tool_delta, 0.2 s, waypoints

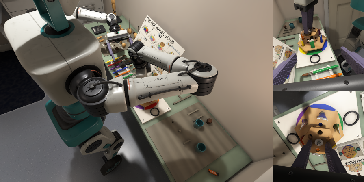R 71 660 506, 24 97 -1, 4 0 100, 40. L -60 622 699, 34 47 -81, -92 0 -39, 128. Base. Camera 787, 2 82 58, 100 -2 0

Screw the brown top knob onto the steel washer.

R490495482500500499500 L500500500 B500500500
